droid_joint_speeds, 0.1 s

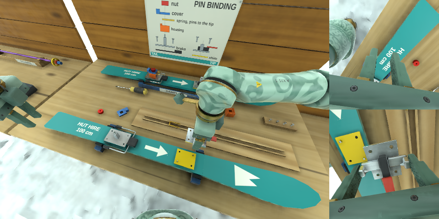R joints 94 36 -88 128 -132 112 -17, 417 -114 119, -1 0 -100, 95 -30 -1, 81. L joints 90 85 -70 122 135 -122 -5, 432 403 189, 0 1 -100, 99 10 1, 24. Torso joints 315. Base. Head 0 49. Camera 221 0 504, 62 0 -78, 0 -100 0

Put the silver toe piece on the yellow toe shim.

[-0.03, -0.03, -0.01, 0.06, -0.04, 0.00, 0.08, 0.35, 0.00, 0.00, 0.00, 0.00, 0.00, 0.00, 0.00, 0.78, 0.000, 0.000, 0.000, 0.00, 0.00, 0.00]
